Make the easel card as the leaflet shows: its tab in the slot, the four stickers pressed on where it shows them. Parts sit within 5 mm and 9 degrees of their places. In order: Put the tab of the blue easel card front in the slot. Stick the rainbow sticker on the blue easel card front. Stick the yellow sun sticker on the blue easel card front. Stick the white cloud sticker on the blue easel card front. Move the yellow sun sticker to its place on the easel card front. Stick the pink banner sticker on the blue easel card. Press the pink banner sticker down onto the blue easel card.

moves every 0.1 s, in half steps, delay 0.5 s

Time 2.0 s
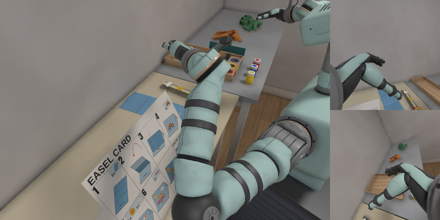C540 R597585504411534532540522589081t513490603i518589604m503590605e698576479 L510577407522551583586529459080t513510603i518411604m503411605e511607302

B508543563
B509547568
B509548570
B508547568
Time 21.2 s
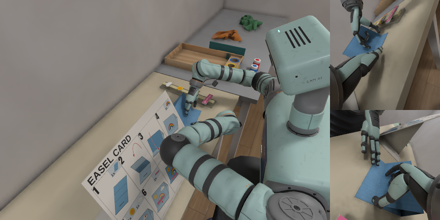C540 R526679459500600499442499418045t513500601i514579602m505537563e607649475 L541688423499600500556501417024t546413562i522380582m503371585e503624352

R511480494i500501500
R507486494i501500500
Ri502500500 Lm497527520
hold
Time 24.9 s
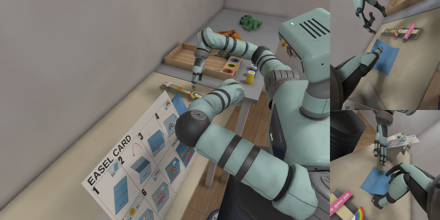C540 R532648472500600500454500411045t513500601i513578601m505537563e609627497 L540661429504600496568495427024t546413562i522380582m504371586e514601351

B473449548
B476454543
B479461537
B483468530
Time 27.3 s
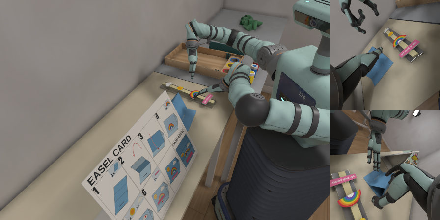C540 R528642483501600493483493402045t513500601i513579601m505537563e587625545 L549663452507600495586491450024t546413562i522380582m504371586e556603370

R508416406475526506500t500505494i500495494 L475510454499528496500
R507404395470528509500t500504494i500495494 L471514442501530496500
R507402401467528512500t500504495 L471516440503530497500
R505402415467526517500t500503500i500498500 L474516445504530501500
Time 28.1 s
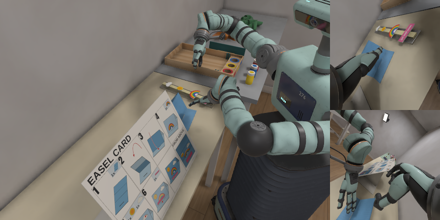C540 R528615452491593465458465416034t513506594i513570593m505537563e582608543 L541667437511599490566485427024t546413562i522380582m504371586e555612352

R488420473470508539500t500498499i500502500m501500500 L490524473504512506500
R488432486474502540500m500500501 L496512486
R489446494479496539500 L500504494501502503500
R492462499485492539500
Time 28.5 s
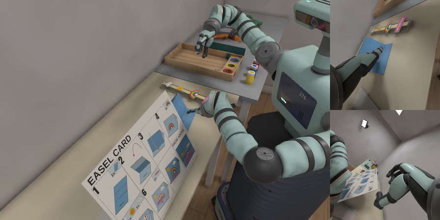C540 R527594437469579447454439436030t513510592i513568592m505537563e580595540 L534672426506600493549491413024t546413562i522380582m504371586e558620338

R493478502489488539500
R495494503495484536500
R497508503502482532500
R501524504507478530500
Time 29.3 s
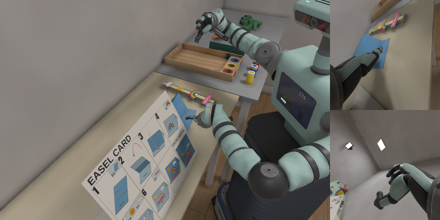C540 R521575433443536426502410456031t513509591i513569591m505537562e569609537 L532678421502600496542495410024t546413562i522380582m504371586e561627331

R511586518531470514500
R512594523534470513500
R514600528537470510500
R514604534542470507500
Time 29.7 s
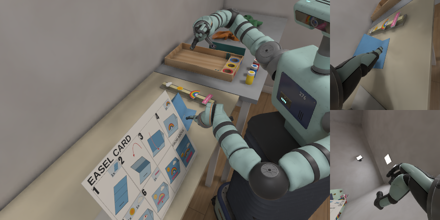C540 R521584434450531419529418450031t513509591i513569591m505537562e577598540 L532677421502600496542495410024t546413562i522380582m504371586e561627331

R514608542544470506500
R515610551546470502500
R514610559549472499500
R516608568553472498500
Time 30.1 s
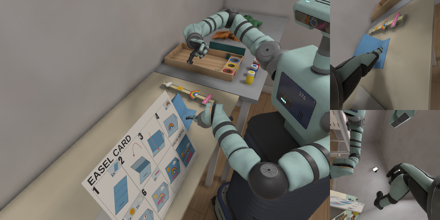C540 R523605439464545418549435443031t513509591i513569591m505537562e577597540 L532678421502600496542495410024t546413562i522380582m504371586e561627331

R515604576555474499500
R514598585556476497500
R516590594559476494500
R514580597559478494500
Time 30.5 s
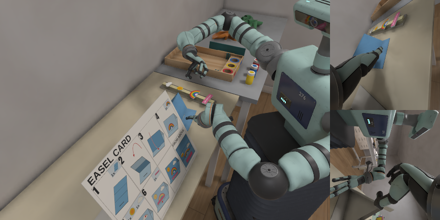C540 R527631450480569431565456438031t513509591i513569591m505537562e575600539 L532677421502600496542495410024t546413562i522380582m504371586e561627331

R511568590554482495500
R507550568543488497500
R507532544528492499500
R505516523515496499500
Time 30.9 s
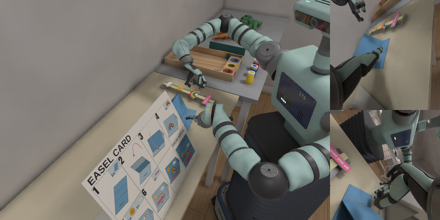C540 R530655470493592461576480439031t513509591i513569591m505537562e572603538 L532677421502600496542495410024t546413562i522380582m504371586e561627331

R502506507508498501500
hold
hold
hold
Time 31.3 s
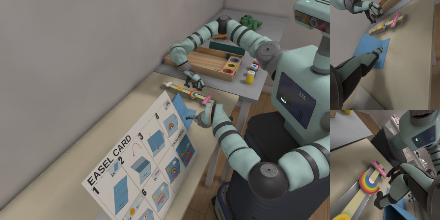C540 R532670489500600495583497444031t513509591i513569591m505537562e570605538 L532677421502600496542495410024t546413562i522380582m504371586e561627331

hold
hold
R505496497
hold
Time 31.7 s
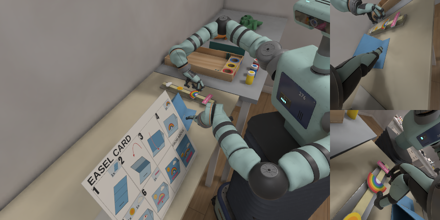C540 R532672491500600500583500445031t513509591i513569591m505537562e570605537 L532677421502600496542495410024t546413562i522380582m504371586e561627331

R503496499
hold
R503496499
R504502499
R508524502
R509540505500502500500
R505536504
R504522501
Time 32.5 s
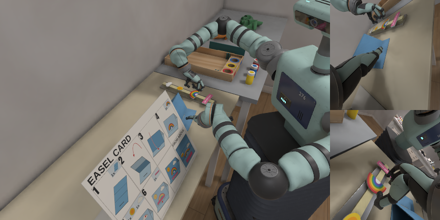C540 R532672491500600500583500445031t513509591i513569591m505537562e570605537 L532677421502600496542495410024t546413562i522380582m504371586e561627331

R504508499
Rt500501500i500499500
Rt501507500i501493500
R503500499t501512499i501488500
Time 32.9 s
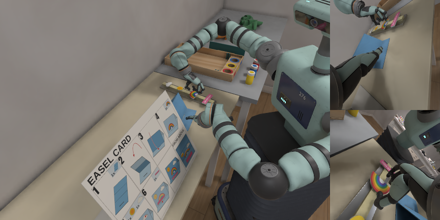C540 R533677492500600500583500444031t513509591i513569591m505537562e570607537 L532677421502600496542495410024t546413562i522380582m504371586e561627331

Rt501509500i500496500
Rt500502499i500499499m500500499
Rt500504499i500497499m500500497
Rt500505499i501495499
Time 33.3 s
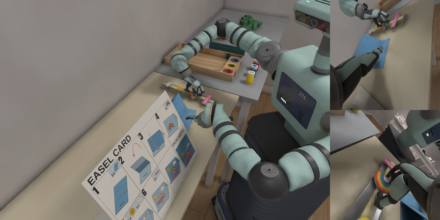C540 R533680492500600500583500444031t513509591i513569591m505537562e569608537 L532677421502600496542495410024t546413562i522380582m504371586e561627331

Rm500500497
Rt501509498i501493498m500500497
hold
Rm500500497
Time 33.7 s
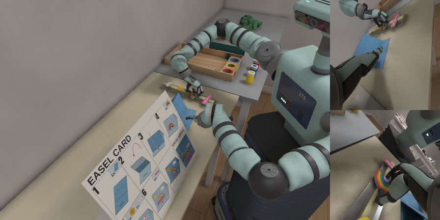C540 R533680492500600500583500444021t513516591i514562591m505537562e569608537 L532678421502600496542495410024t546413562i522380582m504371586e561627331

hold
R503496497m500500498
R503492497m500500498
R503486497 L504512501
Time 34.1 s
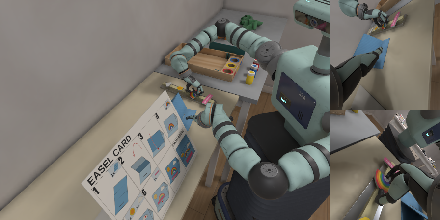C540 R533680492500600500583500444021t513516590i514561591m505537557e569608537 L532677421502600496542495410024t546413562i522380582m504371586e561627331

R503482499 L506532506500502500500
R502470492501500503500i501492498m500501499 L505538504
R500452481504498508500 L504534499
R497448457510494520500 L505528497
R495454431518490535500 L506524496
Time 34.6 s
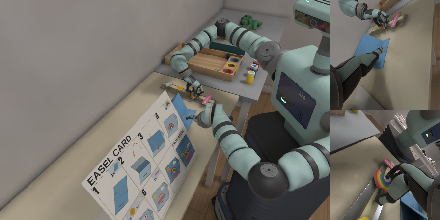C540 R533679492500600500583500444021t514516591i514562591m505537554e569608537 L532678421502600496542495410024t546413562i522380582m504371586e561627331

R493468413523488545500 L504518493
R489484406526488550500e448504466 Lm501503504
R482496406526488550500 L501506498m501506507
R479506409526488550500 Lm501507509
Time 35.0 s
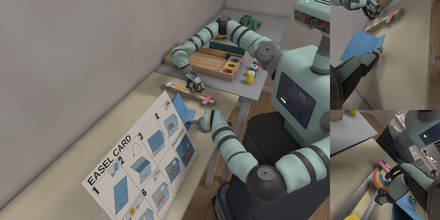C540 R533672489495600503583506445021t514516591i514562591m505538553e570606538 L532686422502600496542495409024t546413562i522380582m503371585e562632333

R477516417524488550500 Lm501508510
R473522428522488549500 Lm501508510
R470524450519490540500 Lm501509511
R471522474512494527500 Li500502502m501510512
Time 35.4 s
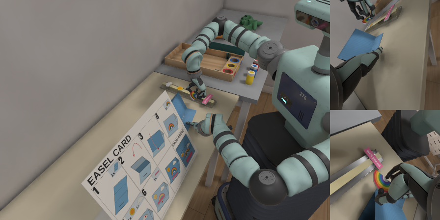C540 R529667471460590519579544458021t514516591i514562591m505538553e564604533 L533689422501600498542497409028t546413562i522378580m503366579e563635332

R480516491506496515500
R490508499503498505500 Lm500511512
R497502501501500503500 Lm500510511
Li499501501m500510512
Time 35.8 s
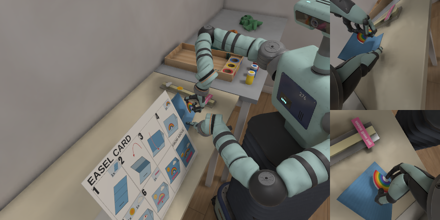C540 R522670454429565528560576475021t514516591i514562591m505538553e547610517 L533688422501600498542498409027t546413562i523379580m504367580e563635332

Lm501510512
Lm501512513
Lm501514515
Li500501502m501515515
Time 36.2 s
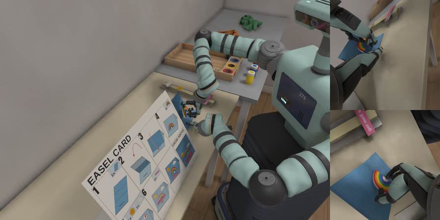C540 R518673452423556529553583480021t514516591i514562591m505538553e542612511 L533688422500600498542498409026t546413562i523380581m504368581e563635332

hold
R499498502 Li500501501m501515515
Lm501515515
R502498501 Li500499498m501516515
Li500500499m501517516
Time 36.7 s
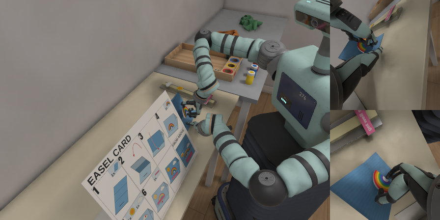C540 R518673452422556529552583480021t514516591i514562591m505538553e542612511 L533688422500600499542499409026t546413562i522380582m504368582e563635332

hold
R497500501 Lm501517516
R485508506503498499500 Li500499500m501518517
R477514507 Lm501519517
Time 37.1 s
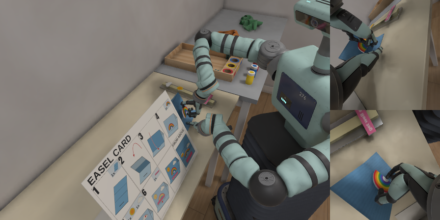C540 R518673452422556529552583480021t514516591i514562591m505538553e543612511 L532688422500600499542499409025t546413562i522380582m504369582e563635331

R479512506503500499500
R484508505 Lm501520518
R488506504
R492504504 Lm501520518
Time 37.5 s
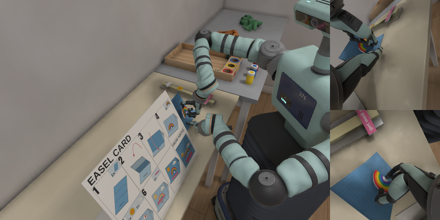C540 R517674452422556529552583481021t514516591i514562591m505538553e543612511 L532688422500600499542499409025t546413562i522380581m504369583e563635331

Rt499507498 Lm501521518
R493502502
Lm502522519
hold
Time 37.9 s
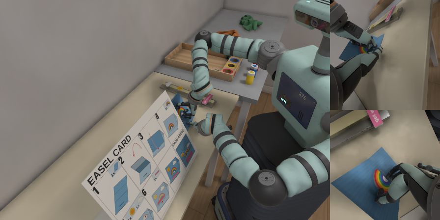C540 R512677454423556529553583482021t514517590i514562591m505538553e543614511 L532688422500600499542499409025t546413562i522379581m504369583e563635331

Lm502523519
R500500500
R500498500t500505500i501494498 Lm502523519
R500498500t500501500i500499500 Lm502524519
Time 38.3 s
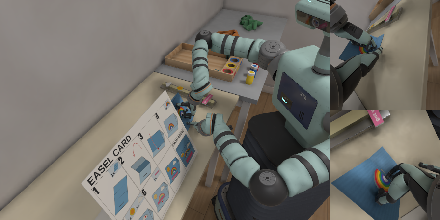C540 R512677454423556530553583482021t513517590i514562591m505538553e543614511 L533688422500600499542499409025t546413562i522379582m503369584e563635332

Rt500499500i500501500
Rt500498500i500502500
Rt500497500i500503500 Lm501524519
Rt500497500
Rm500500501
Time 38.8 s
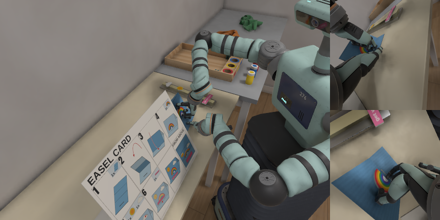C540 R512677454423556529553583482021t513517590i514562591m505538553e543614511 L532688422500600499542499409025t546413562i522379582m503370584e563635332

Ri500502500
R503496497t499498500i499504500 Lm501524519
R508494496
R512490496t499496500i499506500m500499502
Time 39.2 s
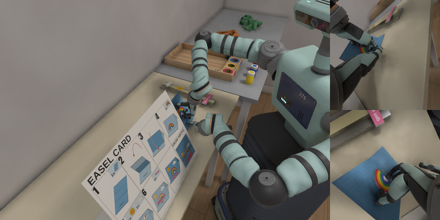C540 R512677454423556530553583482023t513515590i514564591m505538553e543614511 L532688422500600499542500409025t546413562i522379582m504371585e563635331

R515488492t500496502i499506501m500499504 Lm501525520
R521482494i500502501m500499506
R528472505497502495500m500500505
R530462525494504485500m500500504
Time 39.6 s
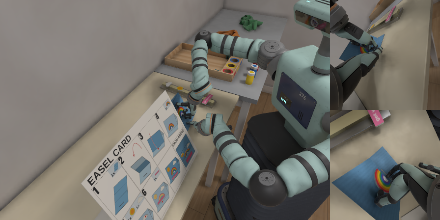C540 R512677454423556529553583482027t513513590i513567591m505538554e543614511 L532688422500600499542500409025t546413562i522379582m504371585e563635331

R521458557487508470500t500499500i500499500
R510460585478510457500t500503499i500496499m500500502
R499464605474512451500t500502500i500497500m500500501
R490472615473514449500t500500499i500500499
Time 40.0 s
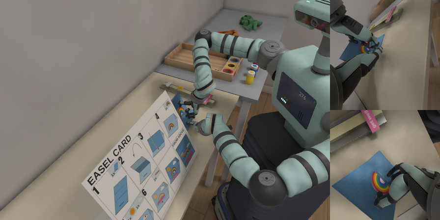C540 R516674453423557529554582482033t513509592i512572592m505537559e543613511 L532688422500600500542500409025t546413562i522379582m504371585e563635331

R483482616473514447500t500499500i500501500
R480492611474514450500t500503500i500497499m500500499 Lm502525519
R479506603476512452500t500507500i501493499m500500497
R482520587480510458500t500499500i500499500m500500499
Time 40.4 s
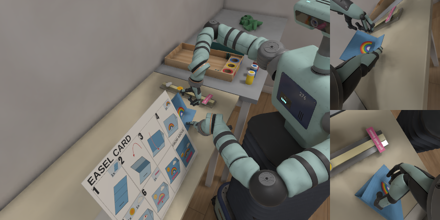C540 R521666468442577525571563469031t513510592i513569592m505537562e553606525 L532688422500600500542500409025t546413562i522379582m504371585e563635331

R490530558487508470500t500499499i500501500m500500501
R496532530494506481500t500499499m500500502
R500520513499502491500 Lm501525518
R499508502501500496500
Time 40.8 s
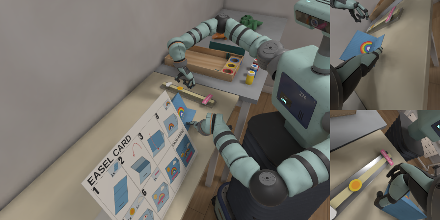C540 R518664493478597510584524451028t513511591i513567591m505537562e566602535 L532688422500600500542500409025t546413562i522379582m504371586e563635331

hold
R501498498
Lm501524517
hold
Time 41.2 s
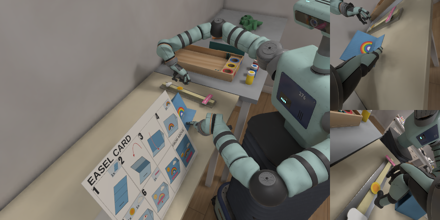C540 R516671504499600500583500445027t513512591i513567591m505537562e563607533 L532688422500600500542500409025t546413562i522379582m504371586e563635331

Lm499523516
hold
hold
Lm498522516
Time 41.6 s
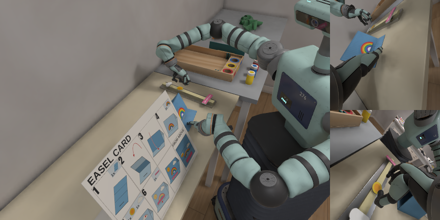C540 R516672505500600500583500445027t513512590i513567591m505537562e562608532 L533687422499600500542501409023t546413562i522379582m505374588e563635331

Lm497521516
hold
R501498496 Lm497520516
Lm497519515
Lm497518515
Lm496518515
Lm496517514
R500514500
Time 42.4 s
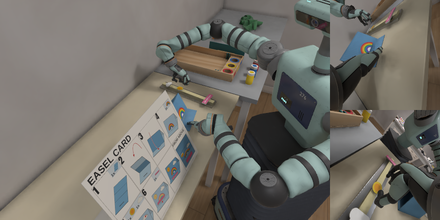C540 R516672505500600500584500445027t513512590i513567591m505537562e562608532 L533687422499600500541501409024t546413562i522379582m505373588e563635331

R500538500
R500542500500502500500 Lm496517514
R501530498
R501514498
hold
R500500500 Lm496516513
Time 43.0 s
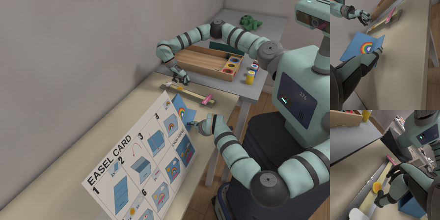C540 R516673504500600500584500445027t513512590i513567591m505537562e561609532 L533687422499600500541501409024t546413562i522379582m505372587e563635331

Rt501503500i500496500
Rt501509500i501491501 Lm495516513
Rt501511500i501489501 Lm495515513
Rt501509500i500495501
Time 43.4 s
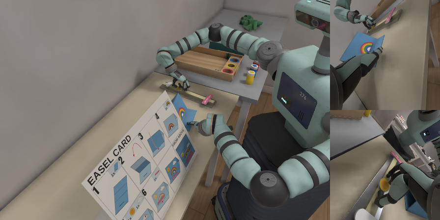C540 R516680504500600500583500444027t513512590i513567591m505537562e560612531 L533687422499600500541501409024t546413562i522379582m504372587e563635331

Rt500495500i501495501
Rt500499499i501497499 Lm495515513
Rt500504498i501493497m500500498
Rt501512497i502490495m500500497 Lm496515513
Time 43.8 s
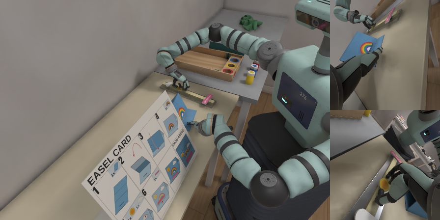C540 R516680504500600500583500444020t513517591i514561591m505537562e560612531 L533687422499600500541500409024t546413562i522379582m504372587e563635331

hold
Rt501513496i502487495m500500497
Lm496515512
Rm500500497
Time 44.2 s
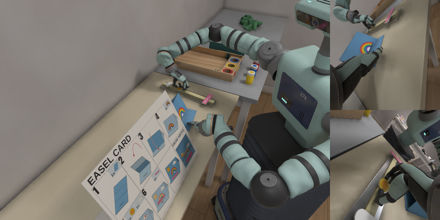C540 R516680504500600500583500444019t513516591i515557591m505537562e560612531 L533688422499600500541500409024t546413562i522379582m504372586e563635331

Lm496514512
Lm496516513
R500496500i502486494m500500498
R500492500 Lm496516514
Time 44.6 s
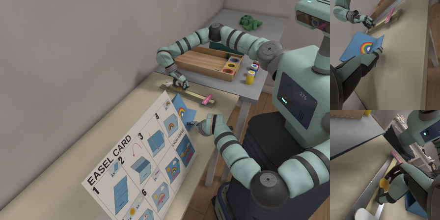C540 R516680504500600500583500444017t514517591i515558591m505537558e560612531 L533688422499600500541500409024t546413562i522379582m504372586e563635331

R501488498
R504478495m500501498
R509462484
R521446469501500504500 Lm496515513
R537436445506498513500
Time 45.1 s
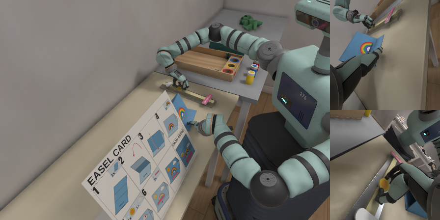C540 R516680504500600500583500444017t514517591i514558592m505537555e560612531 L533688422499600500541500409024t546413562i522379582m504372586e563635331

R552432424510494520500
R559432410511494525500
R558438399512494527500e511468499 Lm495515514
R554446392515494530500e487480487
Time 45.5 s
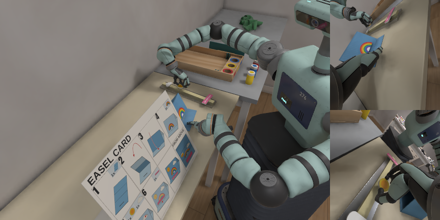C540 R517674502499600501583501444018t514517591i514558592m505538553e561610532 L533688422499600500541500409024t546413562i522379582m504372586e563635331

R544456386519492533500e457494471 Lm496514514
R523470379520490540500e422500443
R497492381523490545500e398512414 Lm496517514
R461518395524490550500e398516395 Lm496514513
